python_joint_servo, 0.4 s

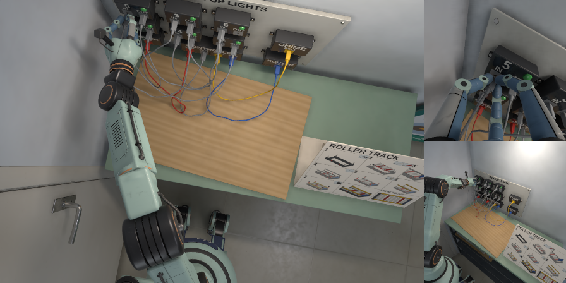R joints -29 27 86 56 -22 45, 702 311 1182, 93 19 -31, 16 -98 -12, 9, tips 0 -13 148, 7 4 145, -12 11 147. Torso joints 270. Base. Camera 347 27 2015, 8 -1 -100, 17 -98 2
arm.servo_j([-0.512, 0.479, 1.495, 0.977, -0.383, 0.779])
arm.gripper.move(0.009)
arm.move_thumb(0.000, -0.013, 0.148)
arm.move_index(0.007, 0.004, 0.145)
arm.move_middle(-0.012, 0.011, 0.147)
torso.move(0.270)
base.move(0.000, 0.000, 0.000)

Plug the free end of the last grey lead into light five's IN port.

arm.servo_j([-0.526, 0.494, 1.489, 0.981, -0.441, 0.791])
arm.gripper.move(0.000)
arm.move_thumb(0.000, -0.009, 0.146)
arm.move_index(0.008, 0.004, 0.145)
arm.move_middle(-0.010, 0.006, 0.146)
